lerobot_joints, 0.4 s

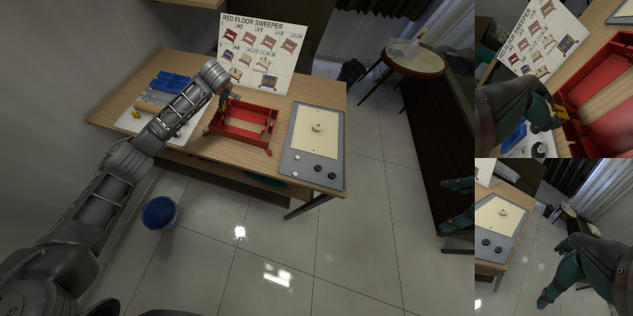R joints 107 92 -89 128 -108 83 -128, 450 -410 1077, -1 0 -100, 96 -29 -1, 96, tips 15 -12 123, 21 106 124, 4 106 125, -13 107 122. L joints 61 27 -45 75 26 -83 23, 717 252 955, 0 24 -97, -100 1 0, 15, tips 15 -26 124, 15 -67 125, 6 -45 65, -10 -42 58. Torso joints 298. Base. Head 19 61. Camera 222 20 1444, 45 15 -88, 32 -95 0
{"right_j1.pos": 107.4, "right_j2.pos": 91.8, "right_j3.pos": -89.1, "right_j4.pos": 127.7, "right_j5.pos": -108.5, "right_j6.pos": 82.6, "right_j7.pos": -127.7, "right_grip.pos": 100, "right_thumb_x.pos": 14.9, "right_thumb_y.pos": -12.0, "right_thumb_z.pos": 123.1, "right_index_x.pos": 21.1, "right_index_y.pos": 105.6, "right_index_z.pos": 124.2, "right_middle_x.pos": 3.9, "right_middle_y.pos": 106.3, "right_middle_z.pos": 125.3, "right_ring_x.pos": -12.5, "right_ring_y.pos": 106.7, "right_ring_z.pos": 121.6, "left_j1.pos": 60.8, "left_j2.pos": 26.8, "left_j3.pos": -44.6, "left_j4.pos": 75.2, "left_j5.pos": 26.3, "left_j6.pos": -82.6, "left_j7.pos": 22.7, "left_grip.pos": 16, "left_thumb_x.pos": 14.6, "left_thumb_y.pos": -26.0, "left_thumb_z.pos": 124.2, "left_index_x.pos": 15.2, "left_index_y.pos": -67.1, "left_index_z.pos": 125.1, "left_middle_x.pos": 6.4, "left_middle_y.pos": -44.8, "left_middle_z.pos": 64.6, "left_ring_x.pos": -9.9, "left_ring_y.pos": -42.3, "left_ring_z.pos": 57.8, "t1.pos": 298.1, "forward.pos": 0.0, "left.pos": 0.0, "turn_left.pos": 0.0, "pan.pos": 18.5, "tilt.pos": 61.4}

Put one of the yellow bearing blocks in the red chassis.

{"right_j1.pos": 107.4, "right_j2.pos": 91.8, "right_j3.pos": -89.1, "right_j4.pos": 127.7, "right_j5.pos": -108.4, "right_j6.pos": 82.6, "right_j7.pos": -127.7, "right_grip.pos": 100, "right_thumb_x.pos": 14.9, "right_thumb_y.pos": -12.0, "right_thumb_z.pos": 123.1, "right_index_x.pos": 21.1, "right_index_y.pos": 105.6, "right_index_z.pos": 124.3, "right_middle_x.pos": 3.9, "right_middle_y.pos": 106.3, "right_middle_z.pos": 125.3, "right_ring_x.pos": -12.6, "right_ring_y.pos": 106.7, "right_ring_z.pos": 121.6, "left_j1.pos": 59.6, "left_j2.pos": 26.9, "left_j3.pos": -44.6, "left_j4.pos": 75.2, "left_j5.pos": 26.2, "left_j6.pos": -81.0, "left_j7.pos": 22.5, "left_grip.pos": 0, "left_thumb_x.pos": 15.6, "left_thumb_y.pos": -32.0, "left_thumb_z.pos": 123.2, "left_index_x.pos": 16.2, "left_index_y.pos": -62.1, "left_index_z.pos": 124.1, "left_middle_x.pos": 6.4, "left_middle_y.pos": -44.8, "left_middle_z.pos": 64.9, "left_ring_x.pos": -9.9, "left_ring_y.pos": -41.9, "left_ring_z.pos": 57.2, "t1.pos": 298.1, "forward.pos": 0.0, "left.pos": 0.0, "turn_left.pos": 0.0, "pan.pos": 18.5, "tilt.pos": 61.4}
